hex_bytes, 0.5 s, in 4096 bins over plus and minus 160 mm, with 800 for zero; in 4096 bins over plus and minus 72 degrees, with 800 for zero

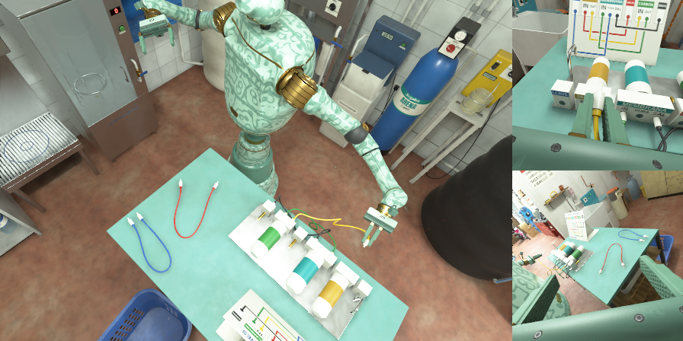R -328 751 1021, 24 31 -92, -95 29 -15, 110. L 517 1019 327, -53 38 -76, -78 15 61, 14. Base. Camera 1186, 8 85 52, 100 -9 0

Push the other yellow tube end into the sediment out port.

8008008008008008000004028E6B7084A6CE92DFFF800800800
